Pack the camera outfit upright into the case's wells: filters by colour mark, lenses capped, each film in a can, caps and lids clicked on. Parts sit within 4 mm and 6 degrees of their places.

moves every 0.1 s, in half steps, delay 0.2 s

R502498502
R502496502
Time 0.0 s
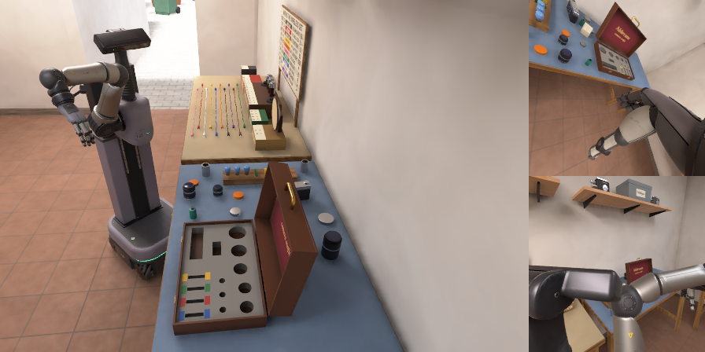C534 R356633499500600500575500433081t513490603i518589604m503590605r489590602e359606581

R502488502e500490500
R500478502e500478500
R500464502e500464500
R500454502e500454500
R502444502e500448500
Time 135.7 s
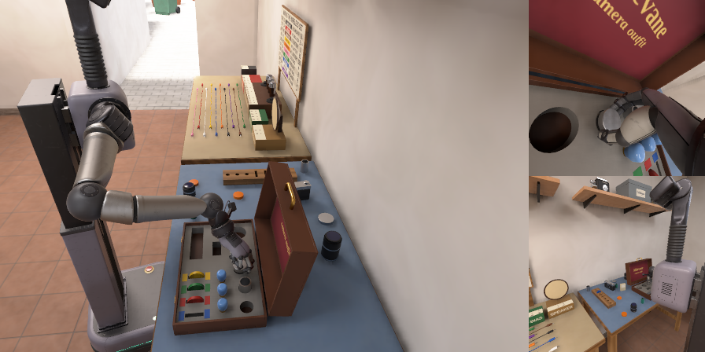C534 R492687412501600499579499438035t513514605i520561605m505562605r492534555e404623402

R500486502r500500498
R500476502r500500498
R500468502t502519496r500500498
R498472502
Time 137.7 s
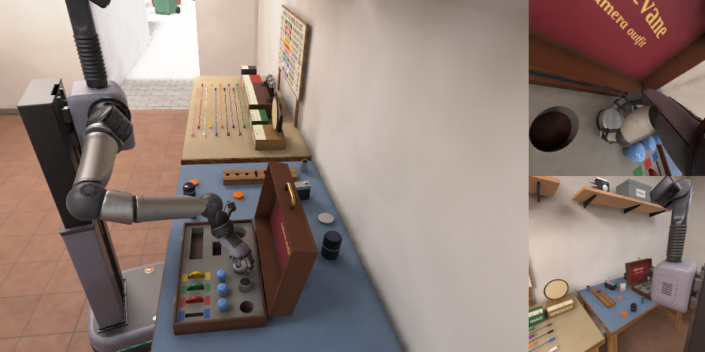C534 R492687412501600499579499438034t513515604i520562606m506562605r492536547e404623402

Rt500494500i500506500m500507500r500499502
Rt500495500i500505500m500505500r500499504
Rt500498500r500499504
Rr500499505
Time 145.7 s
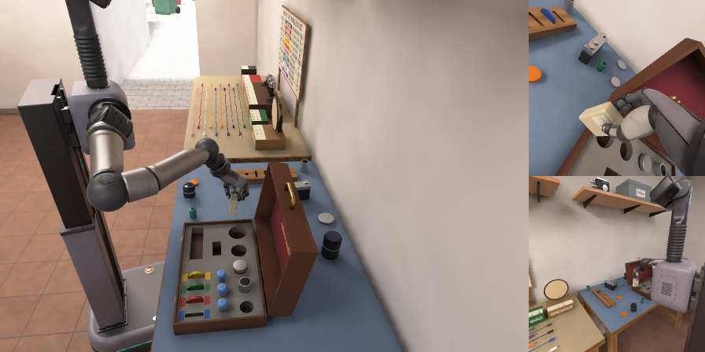C534 R483665461487599506599513503019t513524604i520555605m506556605r492536547e413620403

R473520383491488509500
R476522404493492507500
R486516442
hold
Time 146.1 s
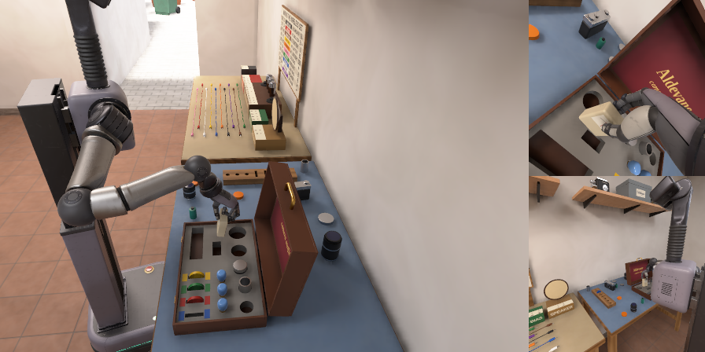C534 R477668439481598500597519512019t513524604i520555605m506556605r492536547e396629402

hold
hold
hold
R500498502498500500500
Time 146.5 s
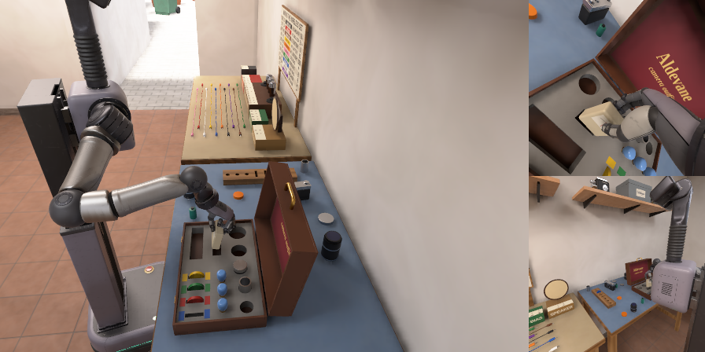C534 R475670431479598498597521514019t513524604i520555605m506556605r492536547e392630403

hold
hold
hold
hold
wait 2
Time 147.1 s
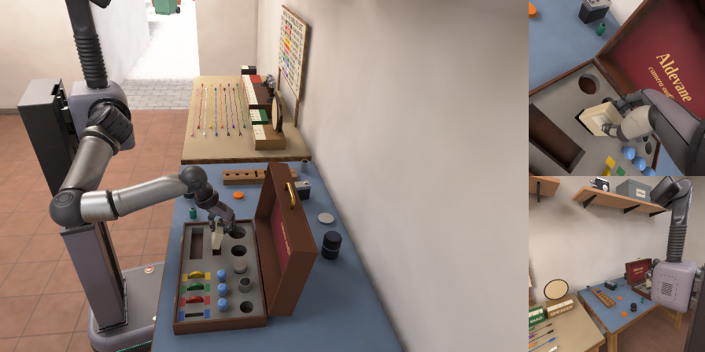C534 R475670431479598497597521514019t513524604i520555605m506556605r492536547e392630403

R501498504
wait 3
R502516500502502502500
R502530500
R502532500
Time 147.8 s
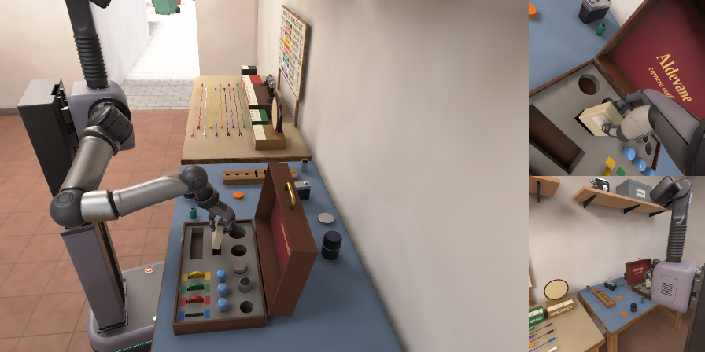C534 R475670431479598497597521514019t513524604i520555605m506556605r492536547e392630403

R502522500
R506510497
R511504493t503521492i498488496r499501499
R509502495500500498500
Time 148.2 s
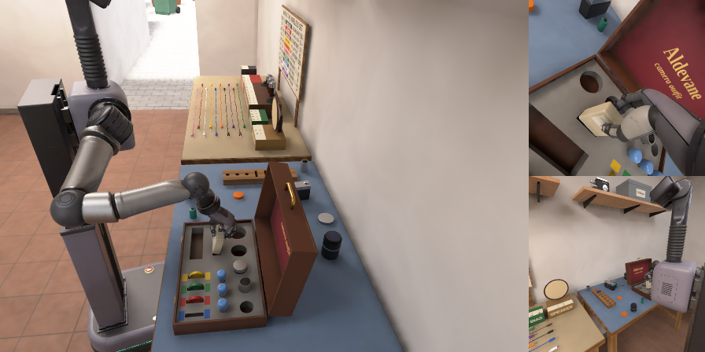C534 R476675431478598498597522513019t513524604i520555605m506556605r492536547e393630403

R502504498499500494500
R493508505494500485500
R487512508491500479500
R480518512487500474500
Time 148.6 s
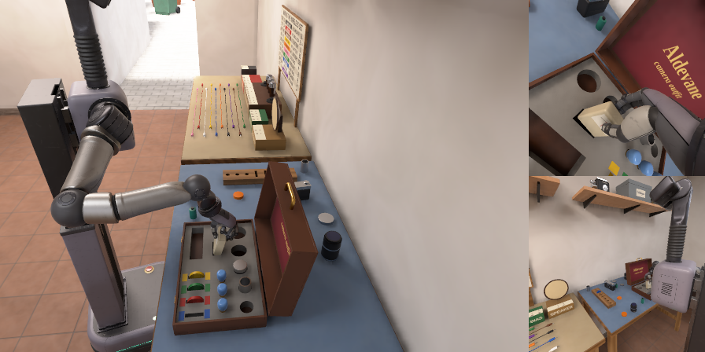C534 R477676430480598498597520513018t513524604i520555605m506556605r491536546e393630403

R478520513488500470500e442512513
R482522512489500476500e453502508
R487522510494500483500e471494504
Re486492500
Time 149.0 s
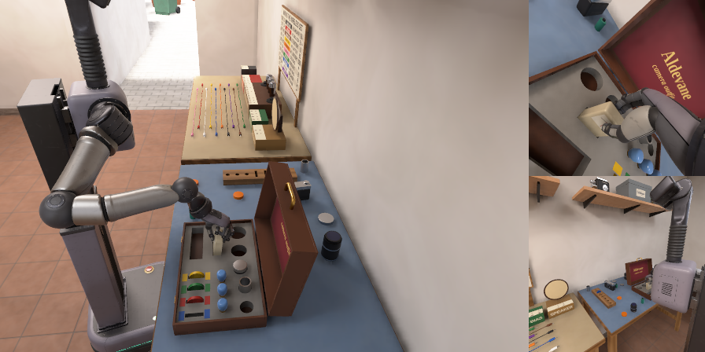C534 R474679431495600491599506512019t513524604i520555605m506556605r491537546e385632404

hold
hold
hold
Rt502516495i499491497m499492497
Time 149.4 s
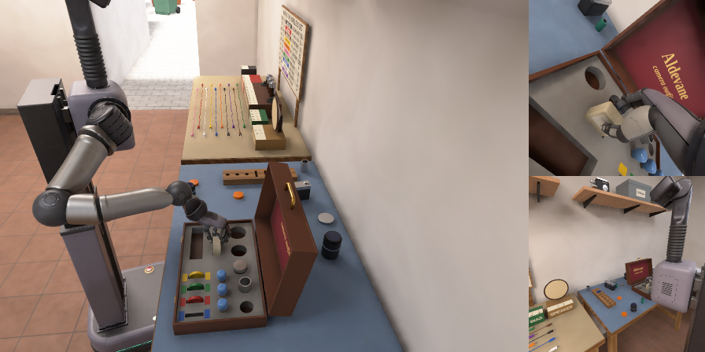C534 R473682432501599490599501512019t513524604i520555605m506556605r491537546e381631405

Rt500505499i500497499m500497499e505488495
Rt500499500i500501500m500501500e505478491
Rt500498500i500502500m500502500
R500498502t500498500i500503500m500504500
Rt500497500i500504500m500504500
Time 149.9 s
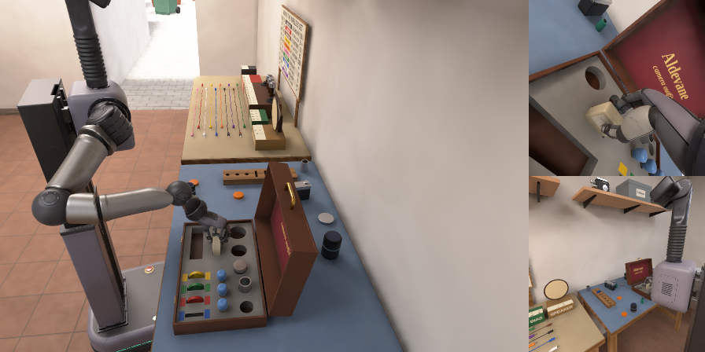C534 R473682432500599490599501512021t513523605i520556605m506556605r491537546e381630404

Rt500495500i500504500r500499504
Rm500502500
Rt500498500r500499504
R500496502r501499504
